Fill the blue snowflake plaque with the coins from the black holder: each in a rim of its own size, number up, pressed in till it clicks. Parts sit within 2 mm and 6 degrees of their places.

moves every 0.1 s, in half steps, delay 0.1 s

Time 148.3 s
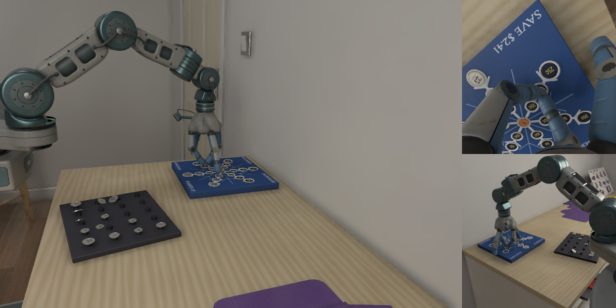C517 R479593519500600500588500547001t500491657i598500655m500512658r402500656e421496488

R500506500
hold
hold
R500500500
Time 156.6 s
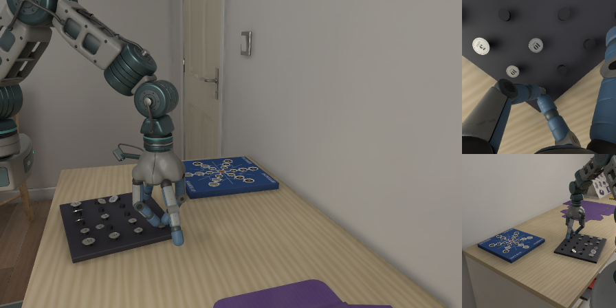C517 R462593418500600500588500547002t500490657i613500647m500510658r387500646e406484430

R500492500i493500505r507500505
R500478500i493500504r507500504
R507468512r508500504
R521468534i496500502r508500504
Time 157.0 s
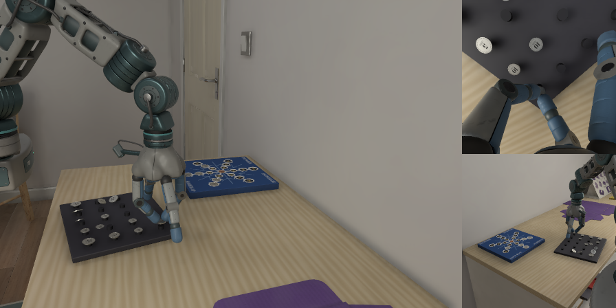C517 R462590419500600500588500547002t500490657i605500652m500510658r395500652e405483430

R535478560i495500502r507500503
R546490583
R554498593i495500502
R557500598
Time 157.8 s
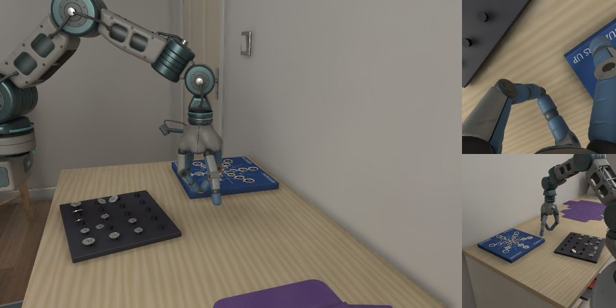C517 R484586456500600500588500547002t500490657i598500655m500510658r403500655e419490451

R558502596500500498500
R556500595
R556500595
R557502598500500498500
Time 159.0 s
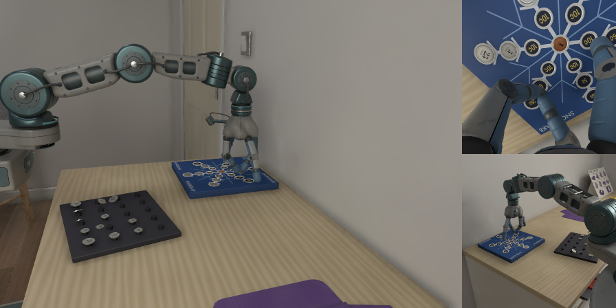C517 R507589495502600501588498547002t500490657i598500655m500510658r403500655e436515479

hold
R500510500
R500520502
R500520502
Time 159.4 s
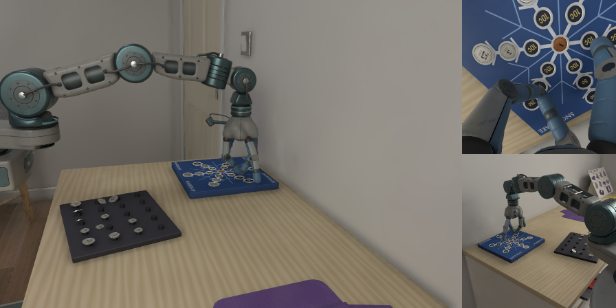C517 R507591495502600501588498547002t500490657i598500655m500510658r403500655e436515479

R500514500
R500508500
R500506500
R500504500
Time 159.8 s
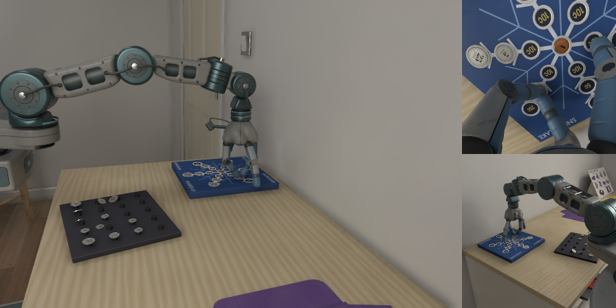C517 R507593495502600501588498547002t500490657i598500655m500510658r403500655e436516479

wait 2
Rt500507496i502500499m500489493r497500499
Rt500502498i511500494m500496496r490500495
Rt500496500i520500488m500503499r481500489
Rt500494500i519500488m500505500r478500486
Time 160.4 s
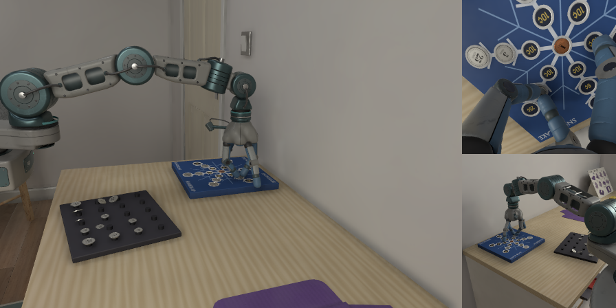C517 R507593495502600501588498547002t500490657i603500653m500511657r398500653e436516479

Rt500494501i514500490m500506501r481500487
Rt500495501i510500492
R500496500t500498501m500502501
R502490500503500497500
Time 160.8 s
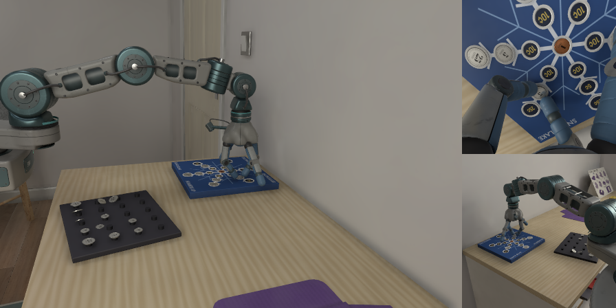C517 R507593495502600501588498547014t500483657i622500640m500516657r377500639e436516479

R507490504504500493500t500501500i502500498
R517492508507500489500
R516500510506500491500
R509508506
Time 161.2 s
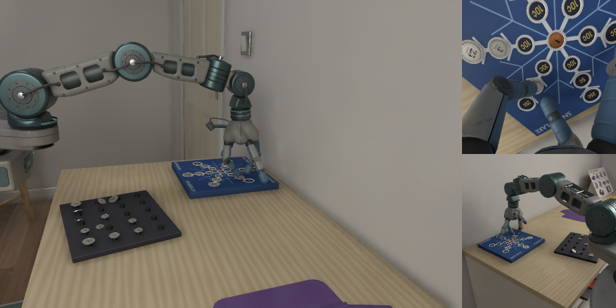C517 R510592497508600504588491546013t500484657i624500638m500516658r376500639e435514478

R500516500
R492522498
R492526498
R496524499t500496503
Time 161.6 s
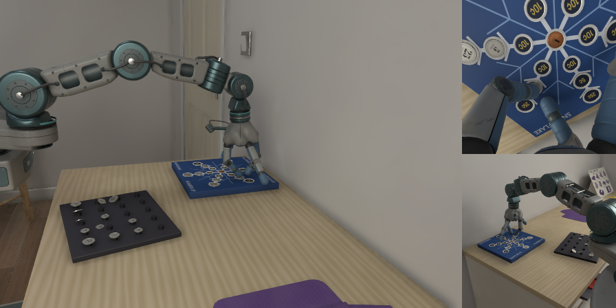C517 R509593497509599505588490546009t500488655i624500638m500516658r376500639e435513477

Rt500493504
Rt500491505
Rt500490506
R501512502t500489506
R500498502t500488506
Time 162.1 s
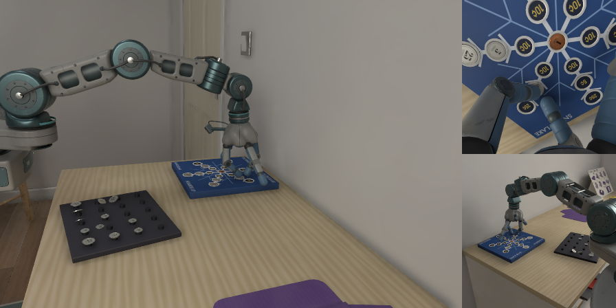C517 R509594496509599505588490546008t500489655i624500638m500516658r376500639e435513477

R493482494t500488506
R480464479500500502500t500489505e483466475
R464460454498500501500t500497501
R445476429t500505497
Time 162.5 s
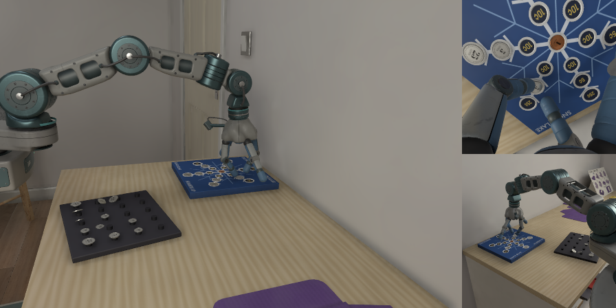C517 R506588494509600504588490547020t500477661i624500638m500516658r376500639e431505473

R433490418499500504500t500507497
R430496414
R428498413499500506500t500503499
R428498413
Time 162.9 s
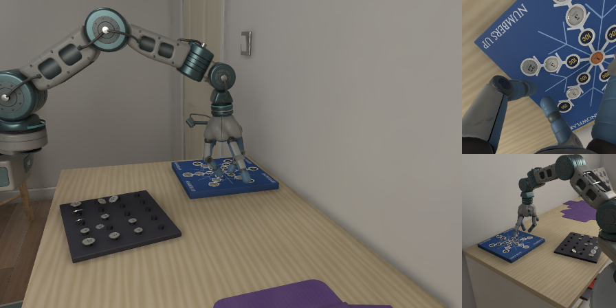C517 R492586476507600503588492546014t500483658i624500638m500516658r376500639e421492460

R430498414499500504500
R428498413499500504500
R428498413499500506500
R430498416497500505500
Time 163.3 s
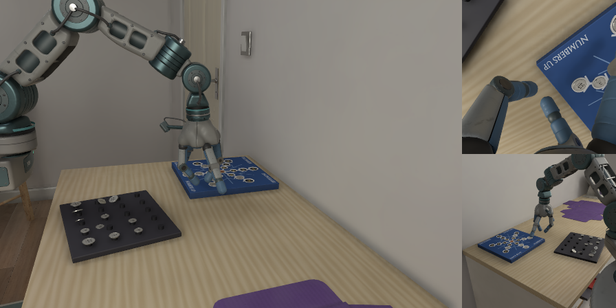C517 R477586458505600503588494547013t500484658i624500638m500516658r376500639e410483448

R430498414
R430498414499500504500e449480447
R430498414499500506500e451484447
R430498414
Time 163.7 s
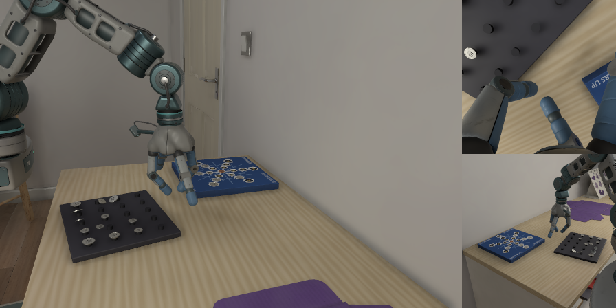C517 R464586442504600501588496547013t500484658i624500638m500516658r376500639e402479440

R436498423499500504500
R444500433499500504500
R459500449
R473498467497500503500
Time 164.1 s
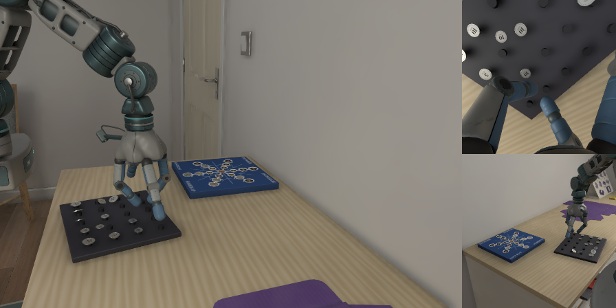C517 R449585424501600501588499547013t500484658i624500638m500516658r376500639e391476430

R484500482
hold
R499500498
hold
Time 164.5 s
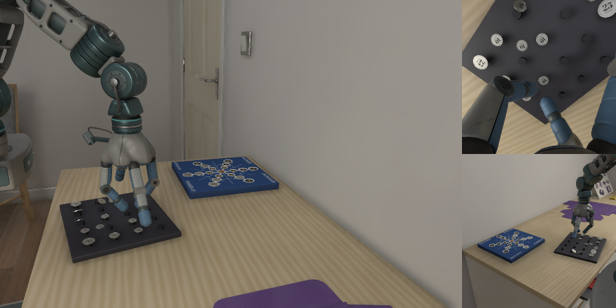C517 R446585420500600500588500547013t500484658i624500638m500516658r376500639e390475430

hold
R498512510
R495524519
R496530516
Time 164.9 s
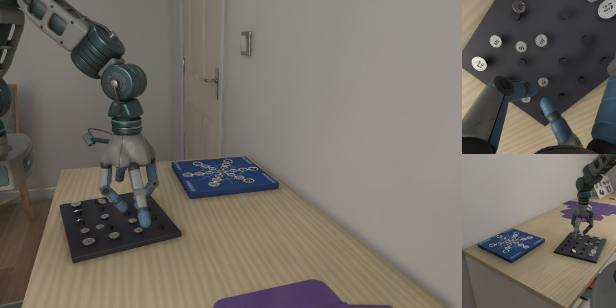C517 R445587421500600500588501547013t500484658i624500638m500516658r376500639e390475430

R499528506
R500522500
R500516500
R500510502
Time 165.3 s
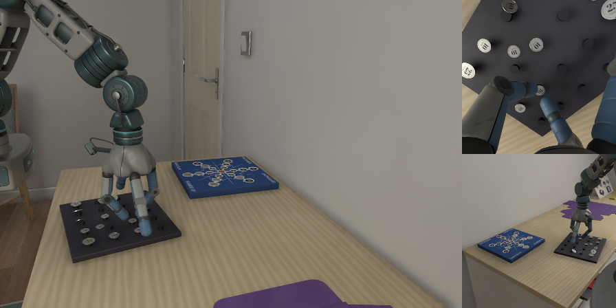C517 R445593423500600499588501547013t500484658i624500638m500516658r376500639e394477430

R500506500
hold
hold
hold
Rt500506500m500494500
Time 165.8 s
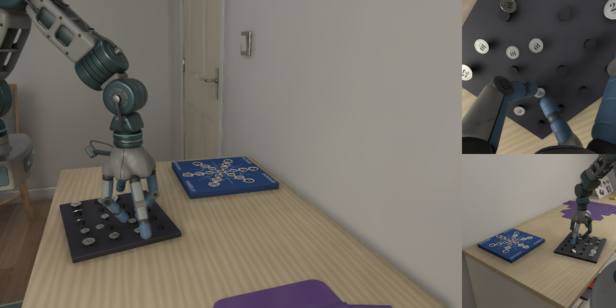C517 R445594423500600500588501547013t500484658i624500638m500516658r376500639e394478430

hold
Rt500506500m500494500
Rt500506499m500494499
Rt500502499m500497499
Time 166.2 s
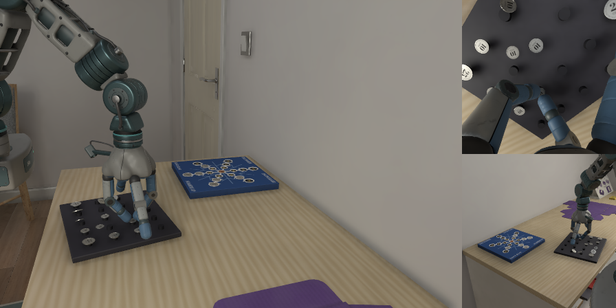C517 R445593423500600500588500547000t500491658i624500638m500510658r376500639e394478430

Rt500505497i497500502m500493496r501500501
Rt500507496i494500505m500488494r505500504
Rt500509496i493500506m500487493r507500506
Ri493500505r507500506
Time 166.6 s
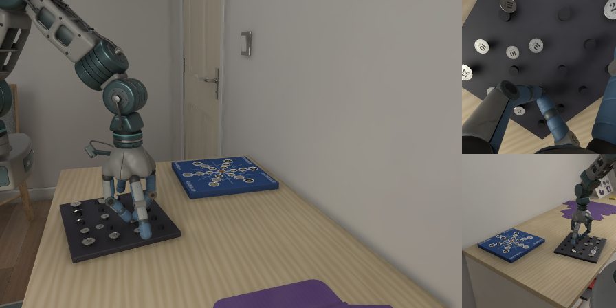C517 R445593423500600500588500547000t500492657i619500642m500509658r380500642e394478430

R500492500i493500505r507500505
R500478500t500508495i493500505r507500505
R507468512i494500504r507500505
R519468533i494500504r507500505
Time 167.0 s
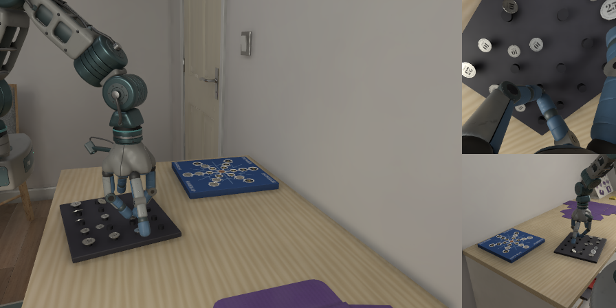C517 R445590423500600499588500547000t500492657i613500647m500509658r387500647e393477430

R536476558i493500504r507500505
R549490579r507500504
R556498591i495500503r504500502
R558500596
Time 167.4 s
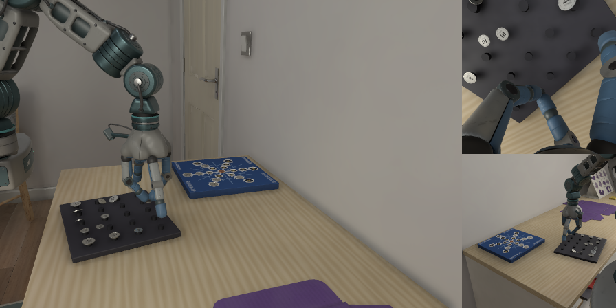C517 R453586436500600499588501547000t500492657i606500651m500509658r395500653e396476437

R558500596i497500502r503500501
R558500594i496500502r504500502
R560500594
R558500594i496500502r505500502
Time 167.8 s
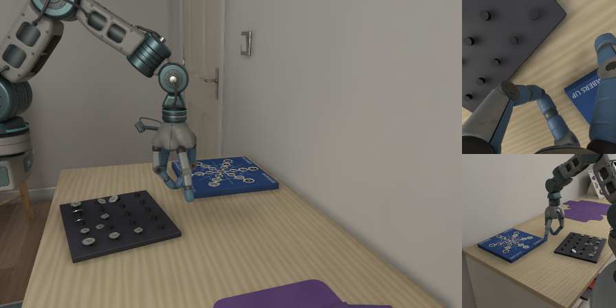C517 R466586457499600499588501547000t500492657i602500653m500509658r399500654e406480448

R558500596e539534550
R558500596e541538553
R558502594i498500502e543536562
R558502594e543540562
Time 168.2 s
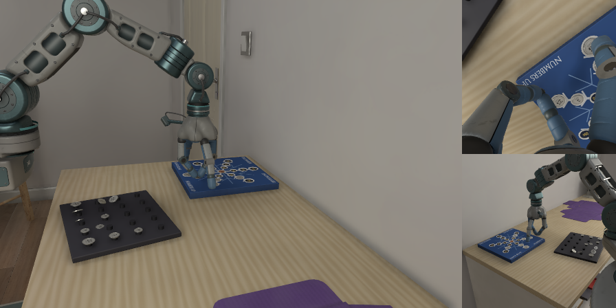C517 R478586477499600499588501547000t500492657i599500654m500509658r403500656e415487460

R554504587e540542559
R545508570
R534510555
R522510536
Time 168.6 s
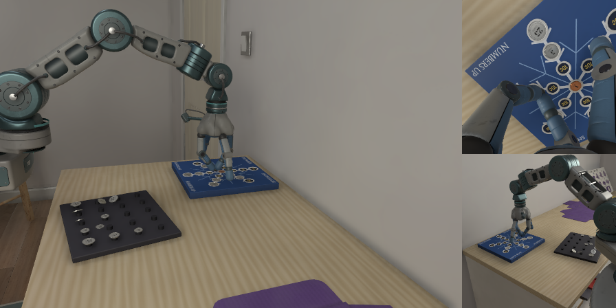C517 R490588495499600499588501547000t500492657i598500656m500509658r403500656e426498475

R512506519
hold
hold
hold
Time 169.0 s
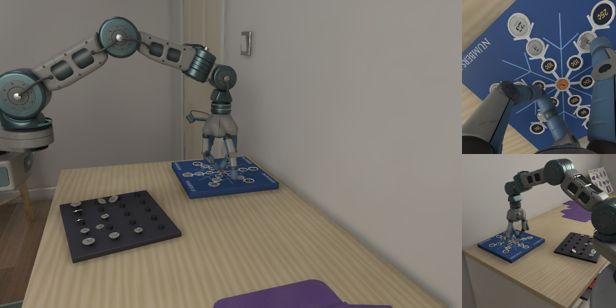C517 R491589498499600499588501547000t500492657i598500656m500509658r403500656e427500477

R500510498502500499500
R500520500
R499520498
R500514500
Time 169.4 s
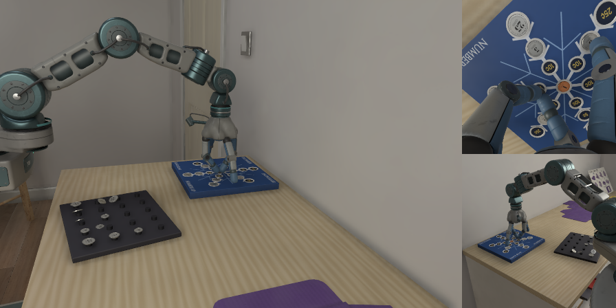C517 R491591498500600500588500547000t500492657i598500656m500509658r403500656e427500476

R500510500
R500506500
hold
hold
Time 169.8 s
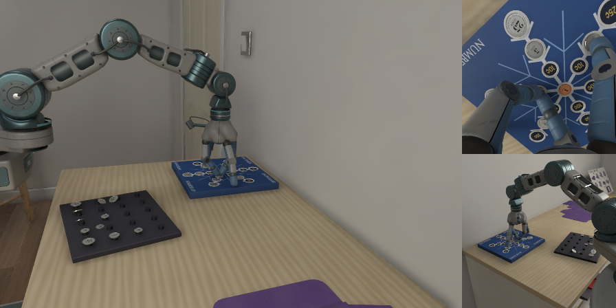C517 R491593498500600500588500547000t500492657i598500656m500508658r403500656e428501476

Rr499500500
Rt500504497i507500496m500492495r492500497
Rt500497499i515500491m500501498r485500492
Rt500492501i523500485m500507500r481500488
Ri520500486m500508501r484500489
Ri514500489m500509501r487500490
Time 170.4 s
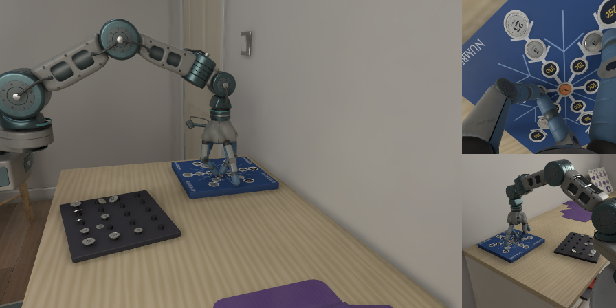C517 R491593498500600500588500547008t500486657i617500644m500513657r385500646e428501476

R500502500t500498500m500504501r491500492
Rm500501500
R500500500
R502492500501500496500
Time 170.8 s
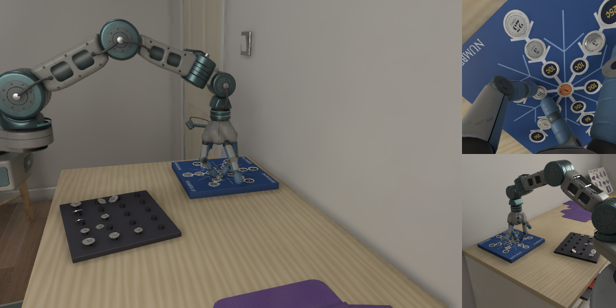C517 R491593498500600500588500547013t500484657i624500638m500517658r377500639e428501476

R503488503504500493500
R511490507507500489500
R519496508507500487500
R513506507504500491500
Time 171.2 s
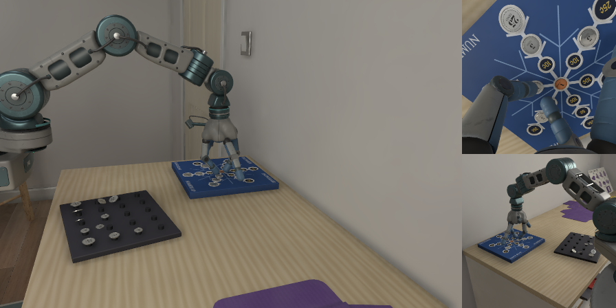C517 R494592499507600504588492547013t500484657i624500638m500516658r376500638e426499475

R503512503
R495518497
R491524496
R495524497
